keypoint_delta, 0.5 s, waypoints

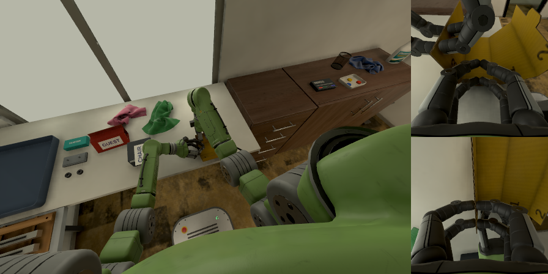R -17 682 421, 4 99 -10, 31 -11 -95, 0, tips 18 -12 128, 18 2 127, -18 2 127, -18 -13 128. L -25 726 376, 83 49 26, 30 0 -95, 0, tips 18 7 145, 18 -6 147, -18 -6 144, -18 7 144. Base. Head -18 58. Camera 754, 0 85 52, 100 0 0

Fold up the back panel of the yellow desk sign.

R500503500499501501499501501t500506498i500493497m500493497r500508497 L490497494499502498499503498t500497499i500504498m500499501r500500500 B500500500
